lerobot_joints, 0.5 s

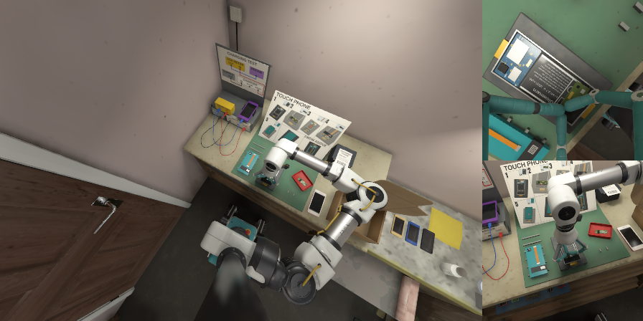R joints 98 27 -94 111 -91 86 81, 421 4 834, 1 0 -100, -100 -6 -1, 4, tips 0 -4 166, 10 4 168, -10 4 168. Torso joints 258. Camera 133 20 1756, 32 16 -93, 45 -89 0
{"j1.pos": 98.4, "j2.pos": 27.1, "j3.pos": -94.5, "j4.pos": 111.5, "j5.pos": -90.9, "j6.pos": 86.3, "j7.pos": 81.2, "grip.pos": 2, "thumb_x.pos": 0.0, "thumb_y.pos": -3.7, "thumb_z.pos": 166.4, "index_x.pos": 10.0, "index_y.pos": 4.0, "index_z.pos": 168.1, "middle_x.pos": -9.6, "middle_y.pos": 3.7, "middle_z.pos": 167.9, "t1.pos": 257.7}

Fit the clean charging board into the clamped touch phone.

{"j1.pos": 97.9, "j2.pos": 26.8, "j3.pos": -94.7, "j4.pos": 113.0, "j5.pos": -91.1, "j6.pos": 86.1, "j7.pos": 82.9, "grip.pos": 0, "thumb_x.pos": 0.0, "thumb_y.pos": -3.4, "thumb_z.pos": 166.3, "index_x.pos": 4.9, "index_y.pos": 3.3, "index_z.pos": 165.7, "middle_x.pos": -5.0, "middle_y.pos": 3.3, "middle_z.pos": 166.2, "t1.pos": 257.6}
